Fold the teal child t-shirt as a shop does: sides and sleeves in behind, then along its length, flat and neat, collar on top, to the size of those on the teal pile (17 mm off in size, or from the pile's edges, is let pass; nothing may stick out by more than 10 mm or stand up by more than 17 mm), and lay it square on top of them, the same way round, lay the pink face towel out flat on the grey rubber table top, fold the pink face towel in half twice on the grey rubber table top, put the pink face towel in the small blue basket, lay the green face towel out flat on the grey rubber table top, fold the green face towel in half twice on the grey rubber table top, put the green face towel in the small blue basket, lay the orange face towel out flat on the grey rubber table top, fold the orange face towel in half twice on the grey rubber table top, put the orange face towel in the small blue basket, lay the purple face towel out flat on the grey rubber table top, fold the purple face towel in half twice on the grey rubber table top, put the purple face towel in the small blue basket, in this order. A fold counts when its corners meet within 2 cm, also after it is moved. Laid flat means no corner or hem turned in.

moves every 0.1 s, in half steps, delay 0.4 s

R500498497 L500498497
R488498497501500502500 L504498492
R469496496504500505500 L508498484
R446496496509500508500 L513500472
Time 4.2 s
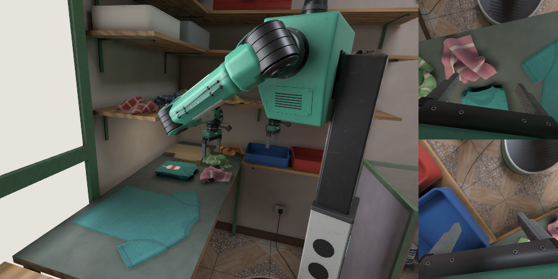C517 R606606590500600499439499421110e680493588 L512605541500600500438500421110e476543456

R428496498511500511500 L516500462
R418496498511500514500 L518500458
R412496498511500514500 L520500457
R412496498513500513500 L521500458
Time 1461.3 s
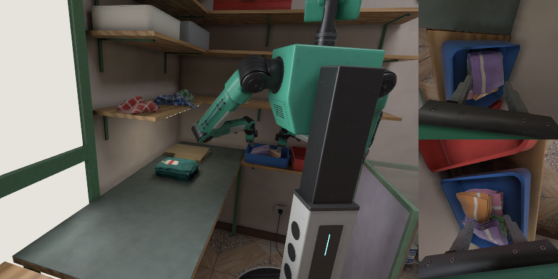C517 R626617619501580561477559423059e695590527 L586611630534571562521430569060e501572531

R490472432512500496515 L493484432504502499516
R492472425510500497500 L495482428
R493474427510500497507 L495482428504500499507
R496480440508500497500 L496486442
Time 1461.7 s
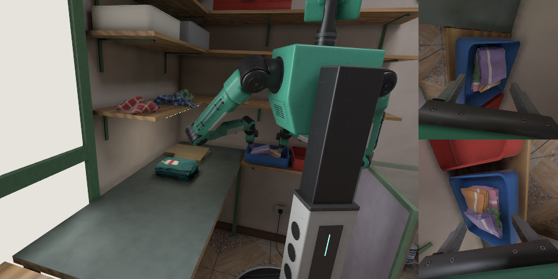C517 R623609606504573568480568429088e697592520 L584607617535568564520428566087e495573523

R497488457506500498500 L496492460
R500494480 L500496480
R501498494
hold
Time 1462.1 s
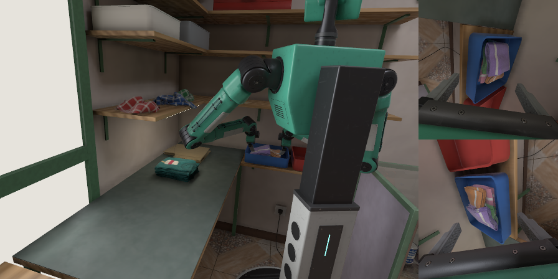C517 R622604590505567574481573435110e699594512 L582603602536566566520426564110e488574512

L502498499
hold
hold
L500498497
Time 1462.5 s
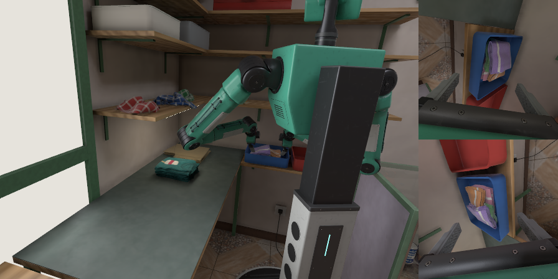C517 R621603587506566575482575436110e699595509 L582603598536566566520426564110e487574509

hold
L500498497
hold
hold
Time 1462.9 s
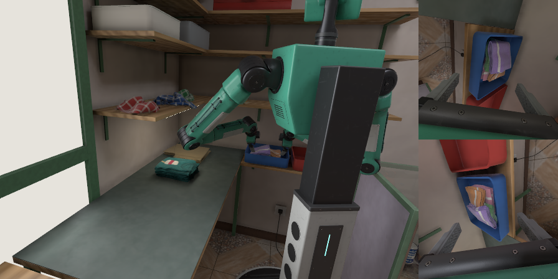C517 R621603587506566575482575436110e699595509 L582603598536566566520426564110e487574509

hold
hold
hold
hold
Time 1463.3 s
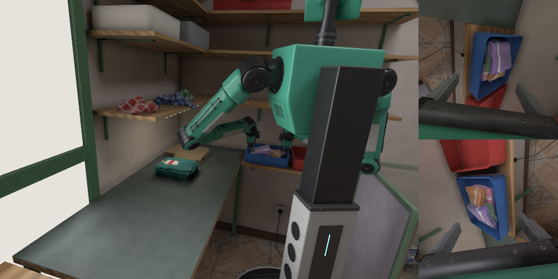C517 R621603587506566575482575436110e699595509 L582603598536566566520426564110e487574509

hold
hold
hold
hold
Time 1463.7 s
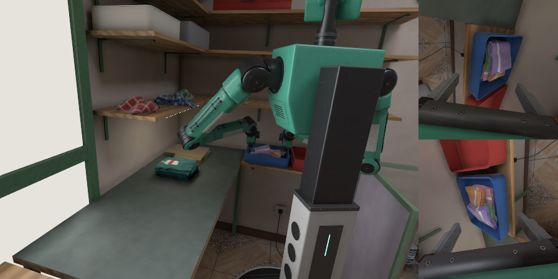C517 R621603587506566575482575436110e699595509 L582603598536566566520426564110e487574509

done
